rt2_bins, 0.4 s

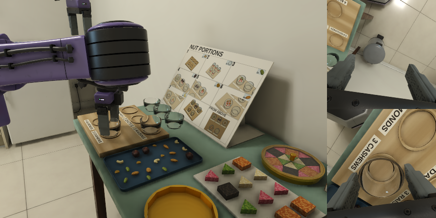R 386 -205 51, 0 0 -100, 82 57 0, 82. L 491 109 303, 0 0 -100, 0 100 0, 94. Base. Camera 3 -787 413, 68 61 -41, 68 -73 3

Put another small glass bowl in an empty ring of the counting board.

0 157 116 176 128 128 125 31 128 128 128 128 128 128 0 128 128 128
